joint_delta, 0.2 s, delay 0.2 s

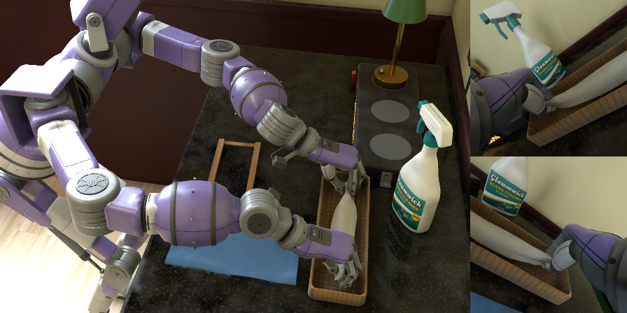R joints 129 53 -94 67 -104 34 -160, 749 -357 30, 35 2 -94, 94 5 35, 1, tips 15 35 125, 21 51 126, 3 51 125, -13 47 122. L joints 123 -13 -84 43 33 -67 69, 737 -132 29, 34 2 -94, -94 -5 -34, 0, tips 15 -37 125, 21 -52 126, 3 -52 125, -13 -47 122. Torso joints 297. Base. Camera 710 -1048 909, -18 73 -66, 97 24 0

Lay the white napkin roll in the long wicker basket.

R500496500496498499500499t504539480i498478489m502489494r500500500 L499496501489500506497499t505463481i498524488m502510494r500499500
